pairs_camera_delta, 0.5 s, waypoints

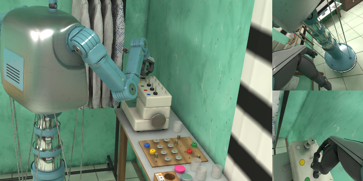R 56 -79 2102, -6 92 40, 63 -27 73, 7, tips 18 31 106, 18 62 108, 6 45 63. L -517 34 2173, -13 88 45, -61 -43 67, 96, tips 15 12 123, 21 -106 124, 4 -106 125. Base. Camera 1752, 6 -92 -40

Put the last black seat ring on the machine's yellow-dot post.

R: position x=-2 y=+31 z=+14 grip=-7 thumb thumb_x=+0 thumb_y=+6 thumb_z=-3 index index_x=+1 index_y=-7 index_z=-4 middle middle_x=+0 middle_y=+0 middle_z=+0 | base forward=+0 left=+0 turn_left=+0.0
